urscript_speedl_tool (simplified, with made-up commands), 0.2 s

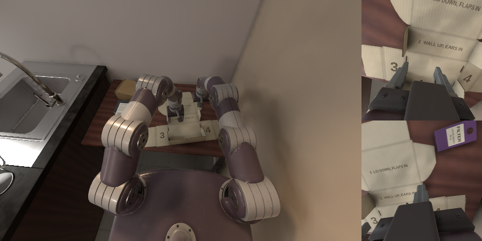R 120 753 615, -2 99 13, 99 0 13, 0. L -31 758 494, 0 100 1, 99 0 13, 68. Base. Head 3 57. Camera 1622, 0 84 54, 100 0 0

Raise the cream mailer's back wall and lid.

right: speedl(in_tool([0.042, 0.009, 0.116, 0.01, 0.21, 0.00]), a=5)
right: rq_move(255)
left: speedl(in_tool([-0.195, 0.118, 0.135, 0.02, 0.03, 0.00]), a=5)
left: rq_move(6)
set_base([0.000, 0.000, 0.00])
set_head([0.00, 0.00])
